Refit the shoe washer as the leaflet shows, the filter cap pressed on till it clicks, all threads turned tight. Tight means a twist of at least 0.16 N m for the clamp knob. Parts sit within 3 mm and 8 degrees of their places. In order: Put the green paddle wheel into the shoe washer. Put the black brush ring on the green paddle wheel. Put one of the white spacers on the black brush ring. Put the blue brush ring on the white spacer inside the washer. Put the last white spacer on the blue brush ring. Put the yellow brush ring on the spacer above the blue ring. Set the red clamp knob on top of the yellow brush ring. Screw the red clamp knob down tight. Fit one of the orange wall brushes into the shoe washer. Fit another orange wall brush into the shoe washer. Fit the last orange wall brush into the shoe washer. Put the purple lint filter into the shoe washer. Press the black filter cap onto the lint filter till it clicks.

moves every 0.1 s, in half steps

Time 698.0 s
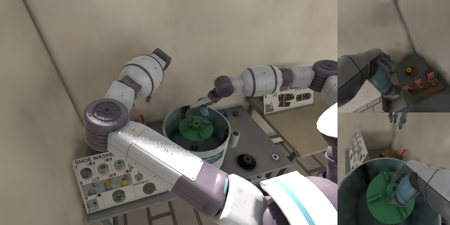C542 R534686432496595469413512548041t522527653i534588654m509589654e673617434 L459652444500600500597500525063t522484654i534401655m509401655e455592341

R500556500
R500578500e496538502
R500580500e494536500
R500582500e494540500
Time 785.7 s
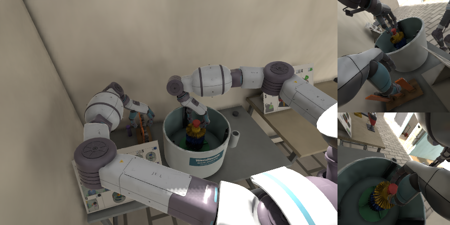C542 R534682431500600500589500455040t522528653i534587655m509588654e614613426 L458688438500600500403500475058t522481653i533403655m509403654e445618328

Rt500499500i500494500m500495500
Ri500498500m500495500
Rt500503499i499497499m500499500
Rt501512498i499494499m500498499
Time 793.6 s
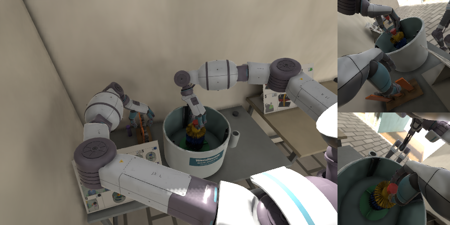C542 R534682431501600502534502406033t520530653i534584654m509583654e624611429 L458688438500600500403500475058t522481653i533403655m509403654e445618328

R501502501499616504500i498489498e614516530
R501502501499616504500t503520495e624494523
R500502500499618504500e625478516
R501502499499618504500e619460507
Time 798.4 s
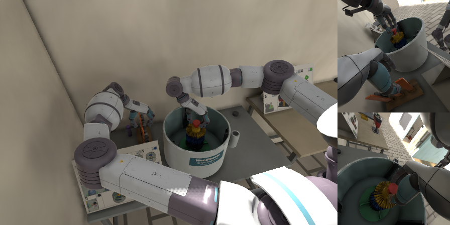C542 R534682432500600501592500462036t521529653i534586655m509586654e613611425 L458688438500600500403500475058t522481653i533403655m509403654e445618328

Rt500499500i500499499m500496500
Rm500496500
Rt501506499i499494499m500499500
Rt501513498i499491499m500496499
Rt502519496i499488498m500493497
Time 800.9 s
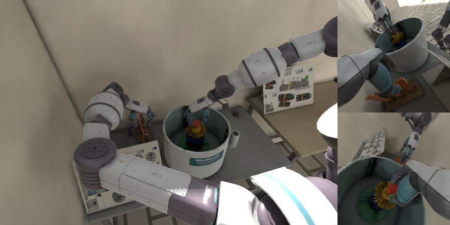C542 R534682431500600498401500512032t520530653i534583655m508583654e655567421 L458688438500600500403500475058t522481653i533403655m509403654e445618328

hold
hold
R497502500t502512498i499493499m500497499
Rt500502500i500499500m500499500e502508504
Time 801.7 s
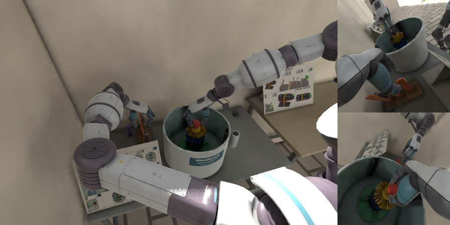C542 R534682431501600500400501507036t520528653i535585655m508585654e658572424 L458688438500600500403500475058t522481653i533403655m509403654e445618328

R503502503500446500500t500497500i500504500m500504500
R502500504499438501500t501494500i499507500m500508500e531638543
R499500501497428500500t501496500m501506500
R497500500499420499500t501499500e477608522
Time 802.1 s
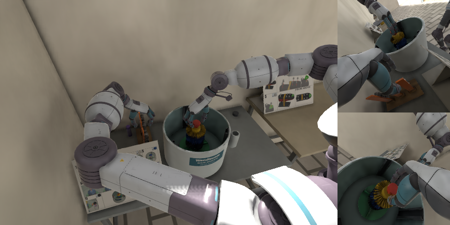C542 R534682432500600500409500458048t521523653i534591655m509592654e665599433 L458688439500600500403500475058t522481653i533403655m509403654e445618328

R497504497499412499500
R497500497499406499500e424568508
R499500499497402497500
R499500499498402496500e394528494
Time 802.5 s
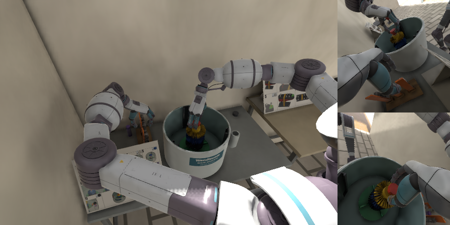C542 R535683432499600500454499411048t521524653i534592655m509592654e652615435 L458688438500600500403500475058t522481653i533403655m509403654e445619328

R497500497500402494500
R497498497501402496500e389500481
R497500497501402496500e393490477
R497496500501416496500e410476476
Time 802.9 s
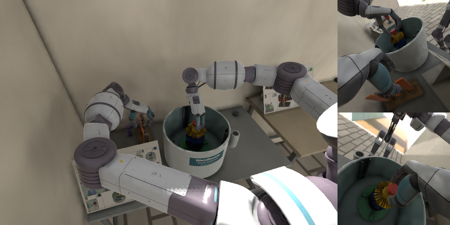C542 R534683432499600500513500401048t521524653i534592655m509592654e632617432 L458688438500600500403500475058t522481653i533403655m509403654e445618328

R497498497501452496500
hold
R501500501503498497500
hold
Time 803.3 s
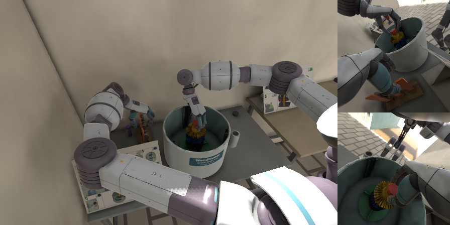C542 R534683432500600500534500406048t521524653i534592655m509592654e625615430 L458688438500600500403500475058t522481653i533403655m509403654e445618328

Rt501503500i500496499m500498500
Rt501506500i500494499m500496500
Rt500505500i500494500m500496500
Rt500504500m500496500
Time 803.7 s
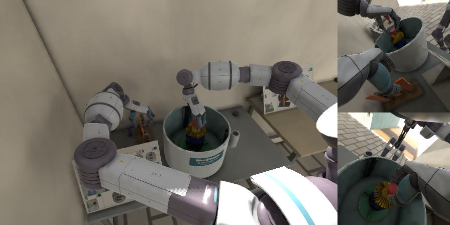C542 R534683432500600501534500406038t522528653i534586655m509588654e625615430 L458688438500600500403500475058t522481653i533403655m509403654e445618328

Rt500499500i500496500m500496500
Ri500495500m500496500
Ri500499500m500496500
Ri500499500m500501500
Rt500507499i499497499m500498499
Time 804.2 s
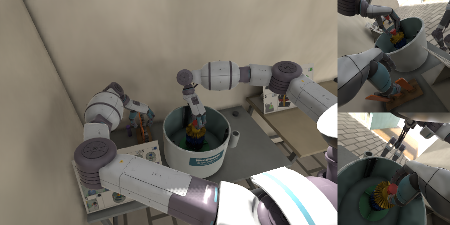C542 R534682431500600501533500406037t521527653i534584655m509584654e625615430 L458688438500600500403500475058t522481653i533403655m509403654e445618328

Rt501513498i499493498m500495498
R500500500500516500500t501514497
R500502500500554500500i499492498m499494498e551500512
R500502500500590503500t501512498
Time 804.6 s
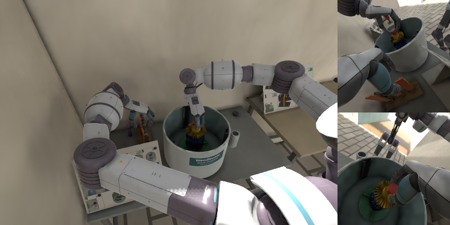C542 R534683432501600501510501400033t521530653i534584654m509584654e629615431 L458688438500600500403500475058t522481653i533403655m509403654e445618328

R501500501500606503500t501513498e608492522
R501500501499610504500t501515497i499491498m500494498e615480517
R501500501499610504500t502517496i499490498m500493498
R501500501499608504500t502518496m500492498e609458503
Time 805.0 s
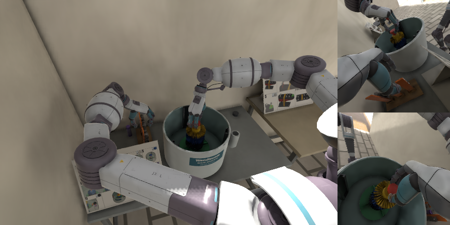C542 R534683431502600501445502416033t521530653i534583655m509584654e650611434 L458688438500600500403500475058t522481653i533403655m509403654e445618328

R501500501500602506500
R500500500502594504500e565412487
R500500500502582504500e536392476
R500500500502572504500
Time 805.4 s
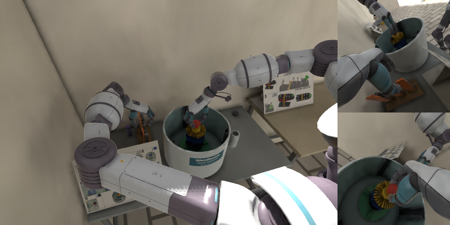C542 R534683431501600499403501474033t521530653i534583655m509583654e663594432 L458688438500600500403500475058t522481653i533403655m509403654e445618328

R500500500500566503500e474362454
R500500500501558501500
R500500500501550501500
R500500500501542501500
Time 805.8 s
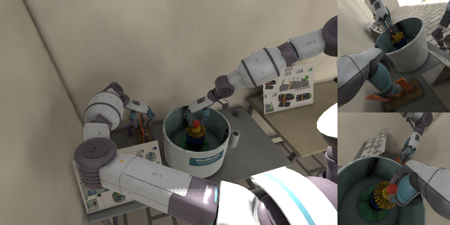C542 R534683431500600499401500514033t520530653i534583655m509584654e654566421 L458688438500600500403500475058t522481653i533403655m509403654e445618328

R500500500503530500500e411394422
R500500500501518499500
R501500501501512499500t503516497
R501500501500510500500t504518496i498490497
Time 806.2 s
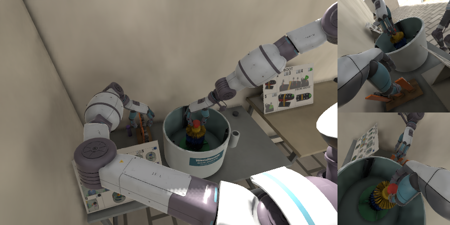C542 R534683431500600499404500527033t521531653i534583655m509584654e640551409 L458688439500600500403500475058t522481653i533403655m509403654e445618328

R500500500501510499500t504516496i498491497e442458451
R501500499501510499500t503517496i498489497e452466458
R504502498501510499500t502514497i498491498m500493498e469478471
R503502500500510500500t502516496i498490497m500492497e490494490
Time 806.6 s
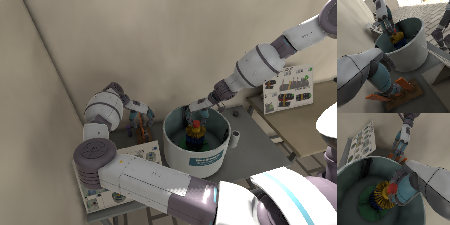C542 R534683431500600499406501533033t521531653i534584655m509584654e632545402 L458688438500600500403500475058t522481653i533403655m509403654e445618328

R501500501500516500500t503517496i498489497e520512516
R500500500500532500500e555540549
R501500501501548501500e561550557
R500498503501558501500
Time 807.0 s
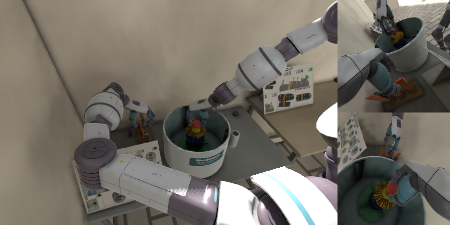C542 R534683431500600499417501556033t522531653i534584655m509584654e639550408 L458688439500600500403500475058t522481653i533403655m509403654e445619328

R499498501501572501500e495522517
R497498500501590501500e456506494
R497498500503602500500e443522502
R497498500503602500500e459564533
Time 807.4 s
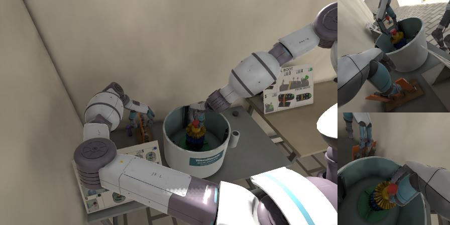C542 R534683431499600499458501591033t522530653i534583655m509583654e634554410 L458688438500600500403500475058t522481653i533403655m509403654e445618328

R497498500503602500500e472604559
R499498501501602501500e470630565
R497498500500604500500e452612543
R499498499500604497500
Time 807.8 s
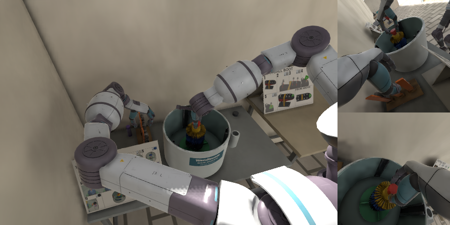C542 R534683432498600499538501593033t521530653i533583654m509583654e628576421 L458688439500600500403500475058t522481653i533403655m509403654e445618328

R497496497500604497500e431568504
R497496497501604499500e447600516
R499498499500596500500e468632528 Le500500500
R500498500499566499500
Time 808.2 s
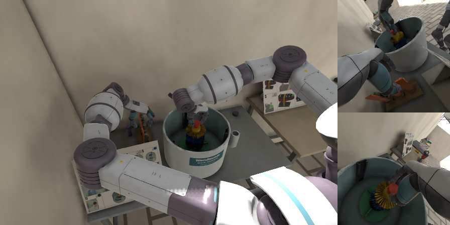C542 R534683432498600501588501547033t521531653i534583655m509584654e618596424 L458688439500600500403500475058t522481653i533403655m509403654e445619328

R500498500497536497500e485546505
R499496499500520497500e490528502
R499496499500516500500
R499498499500516500500t503515497i499490498
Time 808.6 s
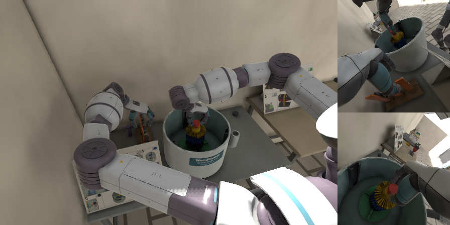C542 R534683432499600501594500534033t521531653i534583655m509584654e616604425 L458688438500600500403500475058t522481653i533403655m509403654e445618328

R499498499499516499500t503517496i499489497e488486492
R497500494499514499500e475444480
R497500492499514499500t503515497i498491498m500493498e459386450
R500498497500516500500t503512497i498492498e450366434
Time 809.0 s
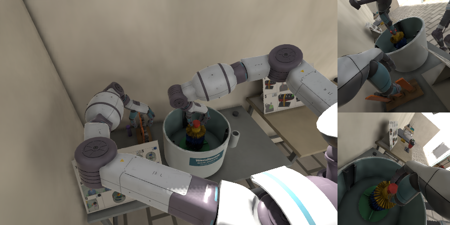C542 R534683431500600501597500523033t523531653i534584655m509584654e611593421 L458688439500600500403500475058t522481653i533403655m509403654e445618328

R501496501500518500500t502514497i498490498e457402443
R500496503499516501500t501517496i498488497m499492497e473452467
R500498503499510501500t501515496i498490497
Rt501517496i498488497
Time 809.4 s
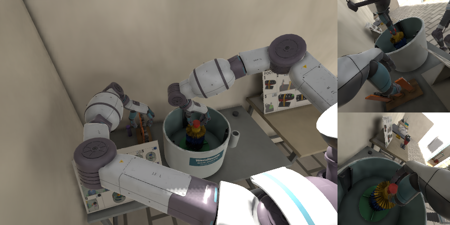C542 R534683432499600501599500514033t522530653i534583655m509583654e605580413 L458688438500600500403500475058t522481653i533403655m509403654e445618328

hold
Rt502512497i499493498m500495498
Rt501509499i499494499m500496499
Rt500503500i500498500m500499500
R500500500t500499500i500499500m500499500
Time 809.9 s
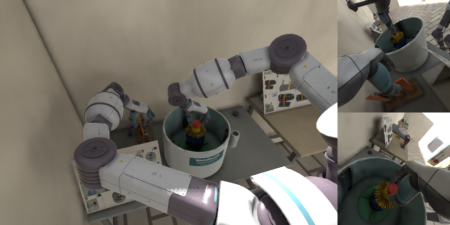C542 R534683432499600501599501514035t521529653i534584655m508584654e605580413 L458688438500600500403500475058t522481653i533403655m509403654e445618328

Ri500500499m500500499
R501502501500494500500i500501499m500501499
R501502501500456500500t500499500e529520524
R500502500499414499500t500497500i500503500m500503500e567554554
R500502500500390500500t500495500i500507501m500507501e587558562
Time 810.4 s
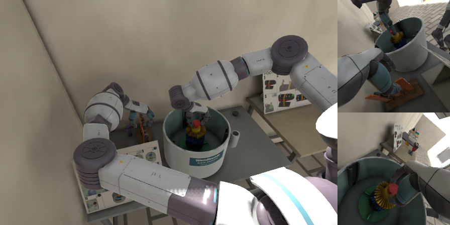C542 R534683431500600500591500542038t521527653i534586654m508586654e611584418 L458688438500600500403500475058t522481653i533403655m509403654e445619328

R500498503501386501500t500496500i499507500
R500496500501386501500t500499500i500504500
R500498497501386501500
R500500497501386501500m501500500e604480520
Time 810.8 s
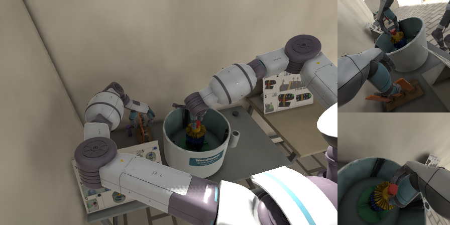C542 R534683432500600500533500594048t521524653i534592655m508592655e629585425 L458688438500600500403500475058t522481653i533403655m509403654e445618328

R503500500500386500500e614482519
R504500501499384501500e619498519
R503498503499386501500e621506517
R504500501499396501500
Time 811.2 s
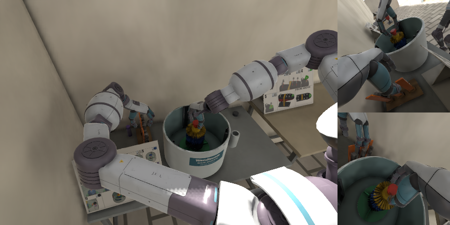C542 R534683432501600500455501589047t521524653i534592655m509592655e650583428 L458688438500600500403500475058t522481653i533403655m509403654e445618328

R503500500497406503500e588514508
R500502500497416503500
R499500501497428503500
R501500501497438500500
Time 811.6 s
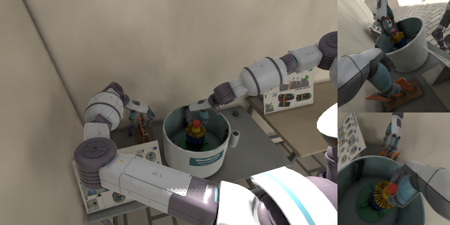C542 R534683431501600500412501548047t521524653i534592655m509592655e663585429 L458688438500600500403500475058t522481653i533403655m509403654e445618328

R500500503497442500500
R499500501497444503500
R499500501497446503500e530576520
R499500501499444501500e532622527
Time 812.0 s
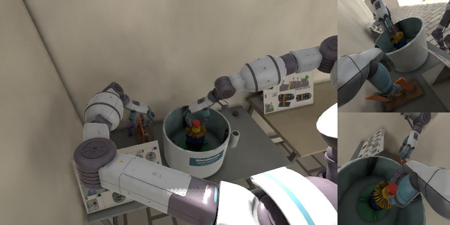C542 R534683431500600500400500510047t521524653i534592655m509592655e667592431 L458688438500600500403500475058t522481653i533403655m509403654e445618328

R501502501497440500500e521632525
R503502503497438500500
R499500501499432499500
R497500500499424499500
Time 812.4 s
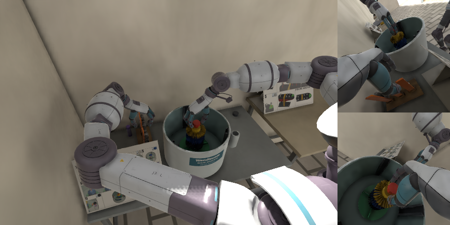C542 R535683432500600500404500472047t521524653i534592655m509592655e668614435 L458688439500600500403500475058t522481653i533403655m509403654e445618328

R497502497497418497500e438562505
R499502499497408497500
R497500500500396497500e397532496
R499502499500388497500
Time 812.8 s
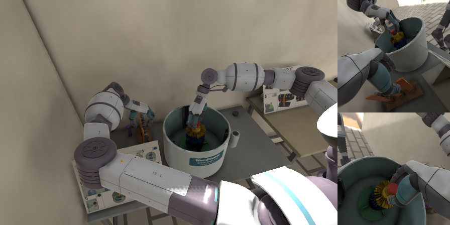C542 R535683432499600500445500416047t521524653i534592655m509592655e654625435 L458688438500600500403500475058t522481653i533403655m509403654e445618328

R497500497500386494500e372494485
R497500497500418494500e400480486
R496496499501462496500
hold
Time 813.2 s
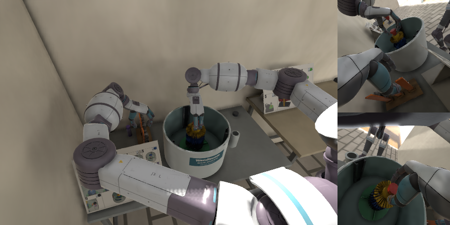C542 R534683432500600500499500400047t521524653i534592655m509592655e636624433 L457688438500600500403500475058t522481653i533403655m509403654e445618328

R503500500500498497500
hold
hold
hold
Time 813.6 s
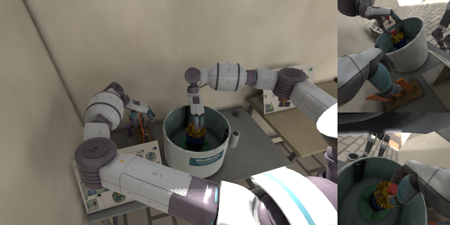C542 R534683432501600500500500400047t521524653i534592655m509592655e635624433 L458688439500600500403500475058t522481653i533403655m509403654e445618328

hold
Rt500502500i500497500m500497500
Rt500505500i500495500m500495500
Ri500495500m500495500
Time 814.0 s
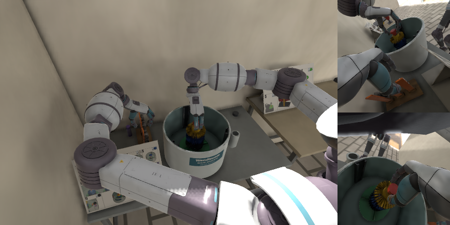C542 R534683432501600500500500400045t522525653i534591655m509590655e635624433 L458688438500600500403500475058t522481653i533403655m509403654e445618328

Rt500504500i500495500m500495500
Rt500499500i500495500m500495500
Ri500495500m500498500
Rt500501500i500499500
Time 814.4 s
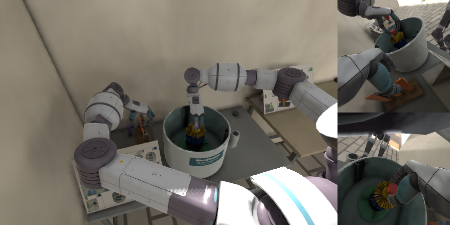C542 R534683431501600500500500400037t522527653i534584655m509585655e635624433 L458688438500600500403500475058t522481653i533403655m509403654e445618328

Rt500509499i499497499m499496499
Rt501516497i499494498m499493497
Rt501519496i499491498m499491497
R500500500500514500500i499491498m500491497
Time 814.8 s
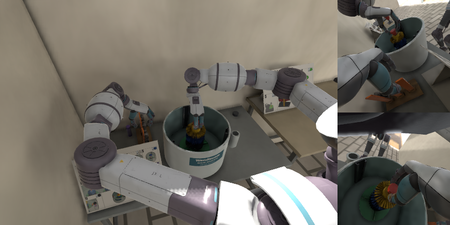C542 R534683432501600500499500400033t522530653i534583654m509584654e635624433 L458688438500600500403500475058t522481653i533403655m509403654e445618328

R500500500501554501500t501518496i499490498m500490497e556496511
R501500501501592501500e598490515
R503500503500610503500e616482513
R502500504500610503500
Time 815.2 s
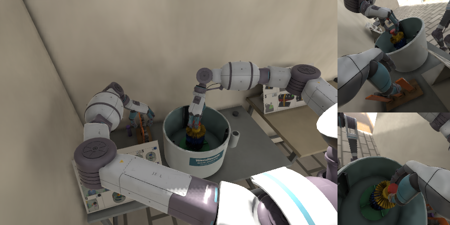C542 R534683431502600500441501419033t521530653i534583655m509584655e650622435 L458688438500600500403500475058t522481653i533403655m509403654e445618328

R500500503500602506500e603460501
R500500503500592506500
R501500501502582504500e559430492
R501500501500572503500
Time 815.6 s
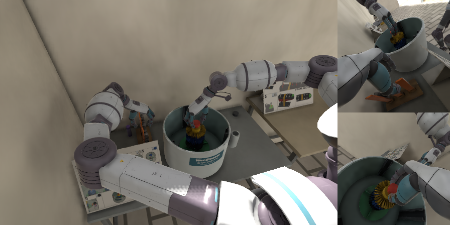C542 R534683431502600499405501470033t521531653i535583655m509584655e666611435 L458688438500600500403500475058t522481653i533403655m509403654e445618328

R500500503500566503500e519408485
R502498504500562503500 Le499508499
R501498501503558503500
R501500501501554501500e491444486
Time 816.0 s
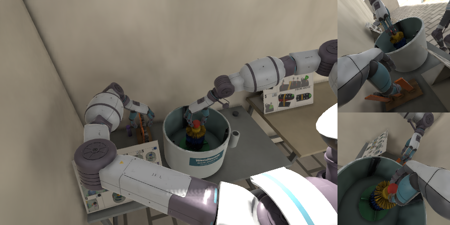C542 R534683431500600499401500512033t521531653i535583655m509584655e668594431 L458688438500600500403500475058t522481653i533403655m509403654e445619328

R501498501503556500500e500488497
R501498501501562501500e506544511
R500498503501566501500e503574517 Le500500500
R500498503501572501500
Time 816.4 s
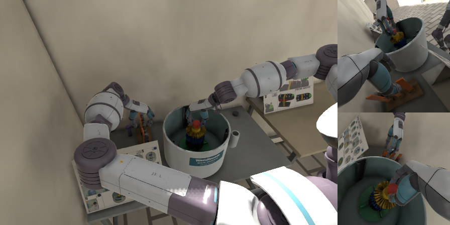C542 R534683431500600498415501553033t522530653i535583655m509584655e668599433 L458688438500600500403500475058t522481653i533403655m509403654e445619328

R500498503503582500500
R499496501503590500500
R500496500503600500500e409492497
R500496500503608500500e389490492
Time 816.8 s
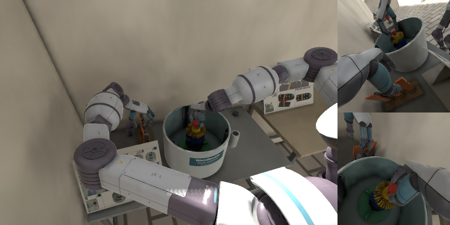C542 R535683432499600498457501590033t522530653i535583655m509584655e656602433 L458688438500600500403500475058t522481653i533403655m509403654e445619328

R499496501501612499500e378496487
R499496499501614499500e381506484
R499496499501614499500e385508480
R499498499500612497500e389480470
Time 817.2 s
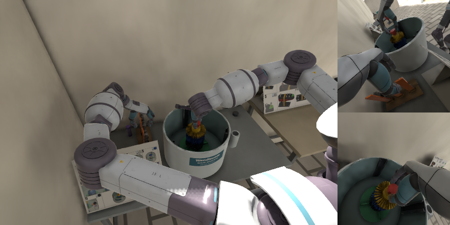C542 R535683432497600500544502590033t521530653i535582655m509583655e634603431 L458688438500600500403500475058t522481653i533403655m509403654e445619328

R499498499498612496500t503519495i498491497e391446458
R499496499500606497500e408466464
R499496499500580497500e447510483
R500496500500548497500
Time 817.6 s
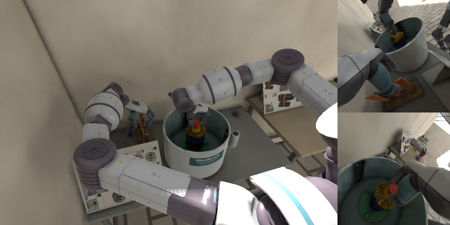C542 R534684432499600501589501545033t521530653i534583654m509584655e618599425 L458688438500600500403500475058t522481653i533403655m509403654e445619328

R500496500499530499500
R499496499499526499500
R499498499499526499500e477464484
R498498496499526499500e457396455 Le500498500
